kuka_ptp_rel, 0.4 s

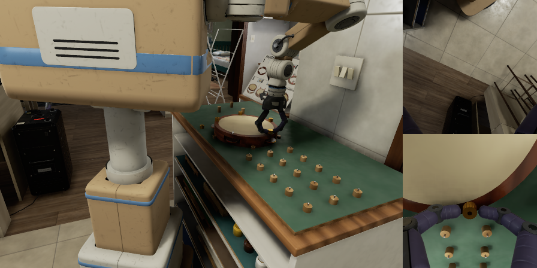R joints 94 61 -126 107 -58 -7 -165, 314 -416 937, 0 0 -100, 46 -89 0, 22, tips 0 -20 130, 0 19 131. L joints 99 55 -116 133 -72 -9 137, 266 320 1004, 0 0 -100, -87 49 0, 126, tips 0 101 126, 0 -101 129. Torso joints 643. Base. Camera -556 -279 1290, 91 13 -40, 15 -99 3

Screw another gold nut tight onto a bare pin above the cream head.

R: PTP_REL {A1 -0.08, A2 0.02, A3 0.07, A4 -0.04, A5 0.02, A6 -0.06, A7 -0.56}
R: GRIP(14.3)
R: SET_thumb({thumb_x 0.0, thumb_y 6.1, thumb_z 1.0})
R: SET_index({index_x 0.0, index_y -4.6, index_z 0.2})
